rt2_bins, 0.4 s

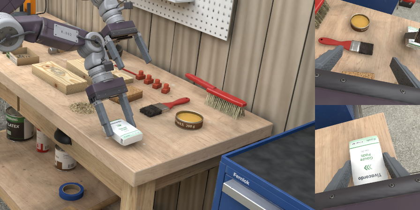R 602 -15 919, 47 -41 -78, -69 -72 -3, 71. L 598 263 1029, 54 -47 -70, -67 -75 -2, 110. Camera 748 -1274 1560, -3 92 -40, 99 8 10

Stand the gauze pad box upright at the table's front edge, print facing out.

0 125 125 141 146 129 115 97 128 128 128 128 128 128 0
